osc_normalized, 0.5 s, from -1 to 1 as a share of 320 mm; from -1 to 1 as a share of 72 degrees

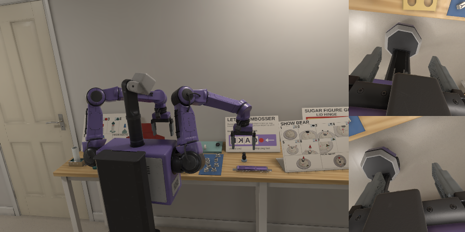R 394 -435 228, 0 0 -100, 0 -100 0, 94. L 386 7 296, 0 0 -100, 0 -100 0, 94. Base. Camera -993 -566 837, 90 32 -29, 31 -95 -9

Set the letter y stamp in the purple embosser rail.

[0.003, 0.001, -0.001, 0.000, 0.000, 0.000, -1.00, 0.000, 0.000, 0.000, 0.000, 0.000, 0.000, -1.00, 0.198, -0.006, -0.055]
